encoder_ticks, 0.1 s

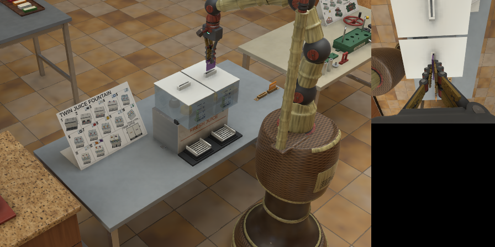R joints -18 -8 23 97 0 67 108, 476 148 432, 0 0 -100, 100 1 0, 4. Torso joints 192. Base. Camera -982 1626 1616, 59 -53 -61, -66 -75 1
1840,1958,2307,3157,2047,2813,3277,4,192,0,0,2048

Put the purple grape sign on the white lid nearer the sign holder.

1843,1952,2309,3164,2053,2803,3271,0,192,0,0,2048
